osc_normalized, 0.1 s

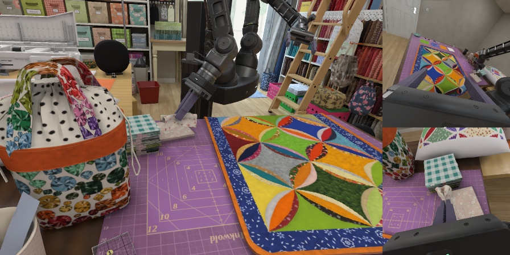R 136 -588 87, -31 -50 -81, -85 53 0, 3. L 352 49 282, 28 -89 -36, -91 -36 21, 110. Camera 529 -1100 375, -49 74 -46, 82 57 5

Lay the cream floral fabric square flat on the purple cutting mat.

[0.110, -0.085, -0.010, -0.032, 0.005, 0.001, 1.00, 0.001, -0.001, 0.000, 0.000, 0.000, 0.000, -1.00]
